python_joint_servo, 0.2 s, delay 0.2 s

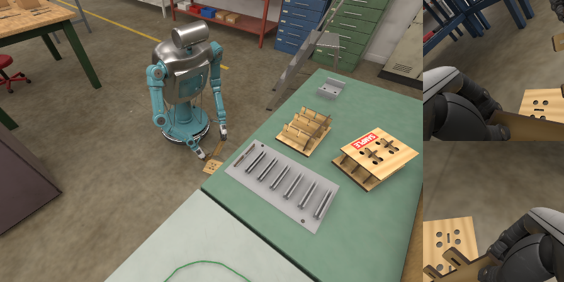R joints 46 22 -79 59 13 -23 91, 455 -104 234, -25 43 -87, 93 -14 -34, 1, tips 14 39 125, 20 54 125, 3 54 125. L joints 12 10 -24 68 11 -6 2, 415 124 240, 7 -16 -98, -95 29 -11, 0, tips 16 -38 124, 23 -54 125, 5 -53 125. Torso joints 22. Base. Camera 1346 -676 1587, -54 39 -74, 61 79 -2
right.servo_j([0.808, 0.384, -1.372, 1.028, 0.220, -0.394, 1.596])
right.gripper.move(0.001)
right.move_thumb(0.014, 0.039, 0.125)
right.move_index(0.020, 0.054, 0.125)
right.move_middle(0.003, 0.054, 0.125)
left.servo_j([0.205, 0.166, -0.427, 1.184, 0.199, -0.109, 0.028])
left.gripper.move(0.000)
left.move_thumb(0.016, -0.038, 0.124)
left.move_index(0.023, -0.054, 0.125)
left.move_middle(0.005, -0.053, 0.125)
torso.move(0.022)
base.move(0.000, 0.000, 0.000)

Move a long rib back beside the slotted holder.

right.servo_j([0.663, 0.336, -1.159, 1.077, -0.050, -0.525, 1.821])
right.gripper.move(0.000)
right.move_thumb(0.016, 0.060, 0.116)
right.move_index(0.020, 0.041, 0.120)
right.move_middle(0.004, 0.048, 0.122)
left.servo_j([0.186, 0.123, -0.478, 1.202, 0.065, -0.152, -0.084])
left.move_thumb(0.016, -0.058, 0.116)
left.move_index(0.021, -0.042, 0.121)
left.move_middle(0.005, -0.045, 0.122)
